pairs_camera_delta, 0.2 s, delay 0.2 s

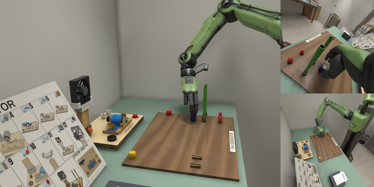R 225 64 1111, 7 97 22, -15 23 -96, 42, tips 15 18 125, 24 76 126, 6 75 126, -10 40 66. Base. Camera 428, -3 -96 -27

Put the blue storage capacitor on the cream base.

position x=+1 y=+19 z=+5 rotation rx=+3.0 ry=+0.2 rz=+2.0 grip=-1 thumb thumb_x=+0 thumb_y=-1 thumb_z=+0 middle middle_x=+0 middle_y=+0 middle_z=+0 ring ring_x=+0 ring_y=+0 ring_z=+0 | base forward=+0 left=+0 turn_left=+0.0
